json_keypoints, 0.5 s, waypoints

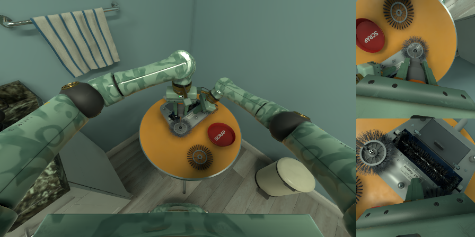R 611 -102 811, 3 52 -85, 99 13 11, 0. L 499 -12 938, -3 0 -100, 4 100 0, 32. Base. Head 0 52. Camera 152 0 1334, 62 0 -79, 0 -100 0
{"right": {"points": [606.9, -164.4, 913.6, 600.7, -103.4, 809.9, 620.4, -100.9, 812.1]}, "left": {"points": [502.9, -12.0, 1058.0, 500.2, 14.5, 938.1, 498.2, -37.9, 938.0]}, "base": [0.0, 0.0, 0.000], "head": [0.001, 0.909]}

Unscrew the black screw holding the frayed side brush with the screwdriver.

{"right": {"points": [606.9, -163.9, 906.5, 600.7, -103.7, 802.4, 620.4, -101.2, 804.6]}, "left": {"points": [505.7, -11.2, 1056.7, 512.3, -4.0, 936.7, 494.1, -12.3, 936.8]}}
